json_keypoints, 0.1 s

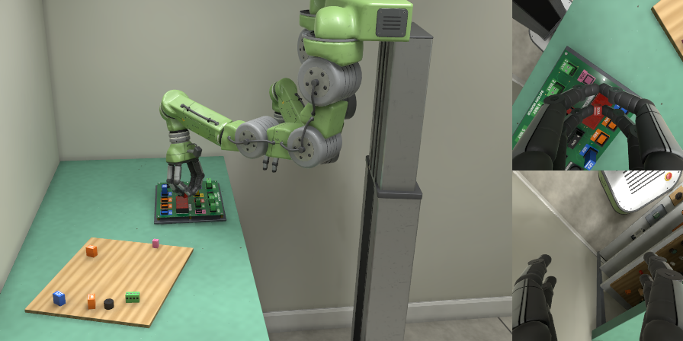R 189 -439 43, 0 0 -100, 50 87 0, 126, tips 18 -74 147, 18 74 147, -18 74 147, -18 -74 147. L 455 -55 84, -16 17 -97, 72 69 0, 0, tips 18 8 144, 18 -5 143, -18 -11 145, -18 12 145. Base. Camera 182 1585 805, 4 -93 -37, -100 -5 2
{"right": {"points": [189.2, -439.2, 163.5, 153.1, -502.3, 43.3, 225.8, -375.5, 43.7], "thumb": [18.4, -73.8, 146.7], "index": [18.4, 73.7, 146.7], "middle": [-18.4, 73.7, 146.7], "ring": [-18.4, -73.7, 146.7]}, "left": {"points": [474.5, -75.5, 200.8, 462.7, -48.0, 84.2, 448.3, -61.8, 84.1], "thumb": [18.4, 8.1, 144.2], "index": [18.4, -4.7, 143.2], "middle": [-18.4, -11.1, 145.4], "ring": [-18.4, 12.4, 145.5]}, "base": [0.0, 0.0, 0.000]}

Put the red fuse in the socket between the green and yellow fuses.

{"right": {"points": [189.0, -439.2, 163.5, 152.9, -502.2, 43.2, 225.6, -375.5, 43.7]}, "left": {"points": [457.7, -127.0, 194.6, 453.3, -87.5, 80.8, 433.9, -95.9, 80.7], "thumb": [18.4, 11.1, 145.2], "index": [18.4, -8.7, 144.2], "middle": [-18.4, -9.1, 144.4], "ring": [-18.4, 10.4, 144.5]}, "base": [0.0, -0.1, 0.000]}
